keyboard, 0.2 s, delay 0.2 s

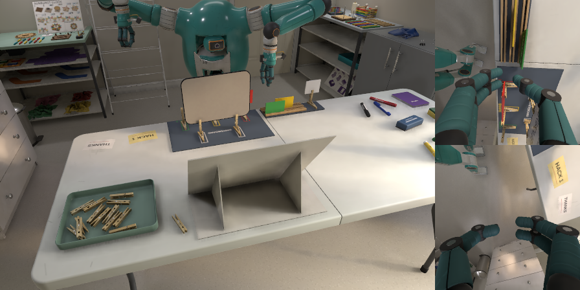R -429 378 1394, 0 100 0, -14 0 -99, 24, tips 0 -21 129, 12 20 131, -12 20 131. L 219 541 1308, -1 100 4, 22 4 -98, 17, tips 0 17 145, 12 -17 147, -12 -17 147. Base. Camera 1451, -2 57 82, 100 3 0

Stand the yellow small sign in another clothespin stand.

L> d31 f27 w4
